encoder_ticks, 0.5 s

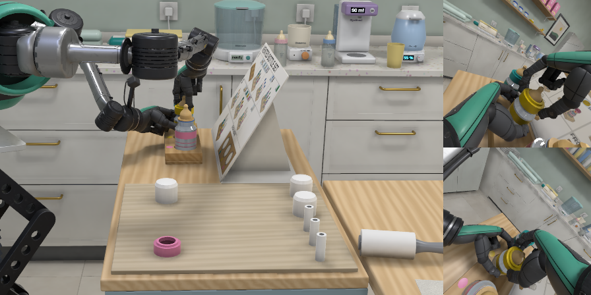R joints 95 49 -96 91 113 -55 -39, 520 -118 115, 0 -1 -100, 29 96 0, 45, tips 14 17 124, 24 77 125, 6 78 125, -10 40 63, -21 39 57. L joints 88 -4 -122 91 -164 95 21, 516 -113 65, 80 -48 -36, -52 -86 0, 49, tips 15 -12 124, 24 -77 125, 6 -77 125, -10 -43 56, -22 -41 51. Torso joints 313. Base. Camera -542 -1703 642, 57 76 -32, 80 -59 2
3127,2602,960,3087,3329,1426,1607,45,14,17,124,24,77,125,6,78,125,-10,40,63,-21,39,57,3054,2000,664,3087,185,3129,2288,49,15,-12,124,24,-77,125,6,-77,125,-10,-43,56,-22,-41,51,313,0,0,2048

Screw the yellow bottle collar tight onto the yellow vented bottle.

3221,2635,849,3287,2856,1483,2482,30,16,38,120,23,65,124,6,66,123,-10,41,58,-21,40,53,3053,1999,664,3085,184,3129,2288,35,17,-41,119,22,-63,123,6,-64,122,-10,-43,56,-21,-41,52,313,0,0,2048
